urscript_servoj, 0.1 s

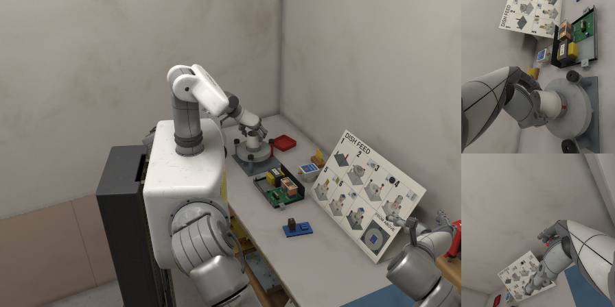R joints 29 42 -5 110 -97 57 -116, 578 -105 436, -7 97 -24, 99 4 -12, 104, tips 9 -10 133, 25 112 135, 7 113 135, -11 113 131. L joints -34 44 49 103 77 -65 -66, 254 779 136, 17 38 -91, -92 40 0, 50, tips 13 -17 134, 26 -83 135, 7 -83 135, -11 -47 60. Torso joints 811. Base. Camera 145 -897 1165, 0 83 -55, 100 -3 -4
servoj([0.5132, 0.7252, -0.0875, 1.9219, -1.6877, 0.9959, -2.0226]) # right
rq_move(0) # right
set_thumb([0.009, -0.010, 0.133]) # right
set_index([0.025, 0.112, 0.135]) # right
set_middle([0.007, 0.113, 0.135]) # right
set_ring([-0.011, 0.113, 0.131]) # right
servoj([-0.5966, 0.7752, 0.8563, 1.7895, 1.3412, -1.1342, -1.1455]) # left
rq_move(133) # left
set_thumb([0.013, -0.017, 0.134]) # left
set_index([0.026, -0.083, 0.135]) # left
set_middle([0.007, -0.083, 0.135]) # left
set_ring([-0.011, -0.047, 0.060]) # left
set_torso([0.811])
set_base([0.000, 0.000, 0.0000])

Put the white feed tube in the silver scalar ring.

servoj([-0.5937, 0.7692, 0.8490, 1.7832, 1.3370, -1.1272, -1.1542]) # left
rq_move(169) # left
set_thumb([0.015, -0.050, 0.126]) # left
set_index([0.024, -0.066, 0.132]) # left
set_middle([0.006, -0.067, 0.130]) # left
set_ring([-0.011, -0.046, 0.060]) # left
set_base([0.000, 0.000, 0.0001])
